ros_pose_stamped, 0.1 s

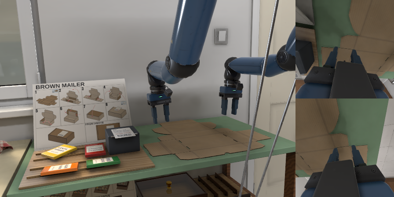R 599 -172 91, 0 8 -100, 0 -100 -8, 44. L 599 172 91, 0 -8 -100, 0 -100 8, 44. Base. Camera -428 517 376, 95 -27 -17, -28 -96 -4
right_pose: {position: {x: 0.5986, y: -0.1716, z: 0.0907}, orientation: {x: -0.999, y: 0.000, z: 0.000, w: 0.039}}
right_gripper: {position: 0.0438}
left_pose: {position: {x: 0.5993, y: 0.1718, z: 0.0912}, orientation: {x: 0.999, y: 0.001, z: 0.001, w: 0.038}}
left_gripper: {position: 0.0443}
base: {forward: 0.0000, left: 0.0000, turn_left: 0.000}

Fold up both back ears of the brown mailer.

right_pose: {position: {x: 0.5980, y: -0.1721, z: 0.0763}, orientation: {x: -0.999, y: 0.000, z: -0.001, w: 0.039}}
left_pose: {position: {x: 0.5986, y: 0.1714, z: 0.0768}, orientation: {x: 0.999, y: 0.001, z: 0.002, w: 0.038}}
base: {forward: -0.0001, left: 0.0001, turn_left: 0.000}
